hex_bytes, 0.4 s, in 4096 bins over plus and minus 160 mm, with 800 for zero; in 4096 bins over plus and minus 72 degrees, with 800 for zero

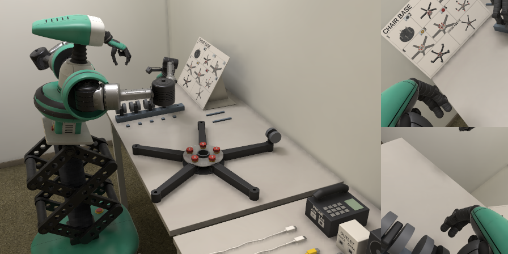R -167 854 2015, 0 100 1, -37 -1 93, 67, tips 15 6 124, 23 88 125, 6 88 125, -10 40 66, -21 39 59. L -404 771 2269, 0 100 1, -99 0 -12, 38, tips 15 -20 124, 24 -74 126, 6 -73 126, -10 -40 66, -22 -39 60. Base. Camera 954, -1 46 89, 100 3 0

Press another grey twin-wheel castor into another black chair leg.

7FC7F89628007FF8064CB8008008008008008008008008008008008008008008008008008008008008009A5800800800800800800800800800800800800800800800800800800
